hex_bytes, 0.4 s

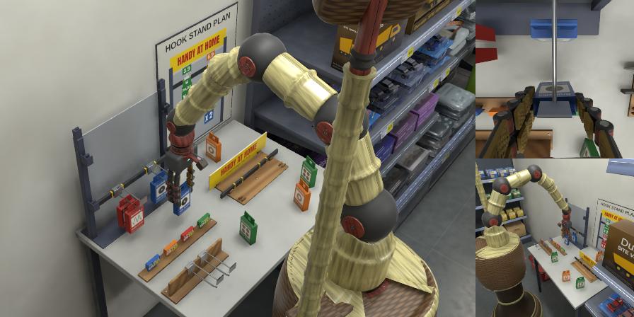R -99 1308 1320, 0 100 0, 59 0 80, 57. Camera 1447, 4 66 75, 100 -6 0

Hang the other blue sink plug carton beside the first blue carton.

82B7F88597F4804872953
